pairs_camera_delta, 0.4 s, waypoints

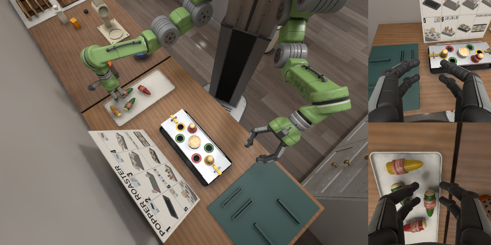R -347 -144 893, -2 42 91, -65 -69 31, 40, tips 18 -28 146, 18 28 146, -18 28 147, -18 -29 147. L 248 97 603, -57 62 53, -53 -78 34, 41, tips 18 29 146, 18 -28 146, -18 -29 146, -18 29 147. Base. Camera 1674, -3 -37 -93

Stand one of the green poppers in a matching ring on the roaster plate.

R: position x=+1 y=+9 z=+22 rotation rx=+0.0 ry=+0.0 rz=+0.1 grip=-21 thumb thumb_x=+0 thumb_y=+11 thumb_z=+0 index index_x=+0 index_y=-12 index_z=+0 middle middle_x=+0 middle_y=-12 middle_z=+0 ring ring_x=+0 ring_y=+12 ring_z=+0 | L: position x=+0 y=+0 z=+0 grip=+1 thumb thumb_x=+0 thumb_y=+0 thumb_z=+0 index index_x=+0 index_y=+0 index_z=+0 middle middle_x=+0 middle_y=+0 middle_z=+0 ring ring_x=+0 ring_y=+0 ring_z=+0 | base forward=+0 left=+0 turn_left=+0.0
